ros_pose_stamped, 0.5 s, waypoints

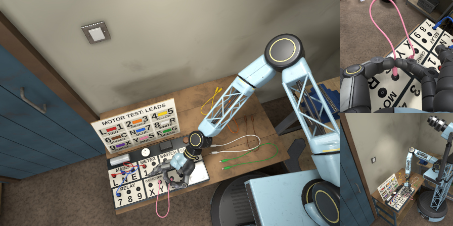R 237 537 104, -50 62 -61, 68 71 16, 0, tips 0 -15 159, 30 95 176, 0 5 162, -30 95 177. Camera 108 483 1172, 42 0 -91, -14 -99 -6
pose: {position: {x: 0.2368, y: 0.5366, z: 0.1039}, orientation: {x: -0.303, y: -0.844, z: -0.229, w: 0.380}}
gripper: {position: 0.0000}
thumb: {thumb_x: 0.0000, thumb_y: -0.0147, thumb_z: 0.1587}
index: {index_x: 0.0303, index_y: 0.0945, index_z: 0.1761}
middle: {middle_x: 0.0000, middle_y: 0.0049, middle_z: 0.1617}
ring: {ring_x: -0.0303, ring_y: 0.0945, ring_z: 0.1765}

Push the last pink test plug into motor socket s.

pose: {position: {x: 0.2569, y: 0.5298, z: 0.1026}, orientation: {x: -0.304, y: -0.844, z: -0.229, w: 0.378}}
thumb: {thumb_x: 0.0000, thumb_y: -0.0076, thumb_z: 0.1545}
index: {index_x: 0.0303, index_y: 0.0941, index_z: 0.1759}
middle: {middle_x: 0.0000, middle_y: -0.0071, middle_z: 0.1538}
ring: {ring_x: -0.0303, ring_y: 0.0945, ring_z: 0.1766}
